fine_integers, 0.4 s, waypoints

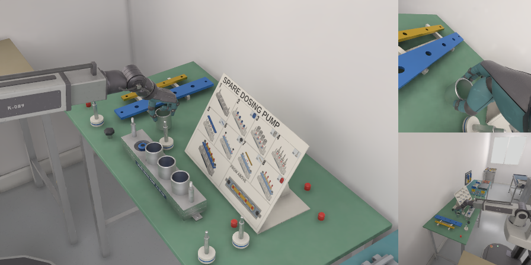R 728 25 62, 0 0 -100, 99 11 1, 48, tips 15 14 123, 25 77 123, 6 77 123, -8 29 69, -17 30 59. Base. Camera 88 -1390 1220, 38 68 -63, 87 -49 -1
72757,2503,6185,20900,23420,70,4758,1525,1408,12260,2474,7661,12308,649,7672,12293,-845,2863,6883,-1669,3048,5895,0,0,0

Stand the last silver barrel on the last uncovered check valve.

70888,950,10748,18343,25458,125,3356,1610,2541,12010,2287,6820,12223,601,6853,12137,-841,2842,6392,-1663,3132,5730,-8,5,0
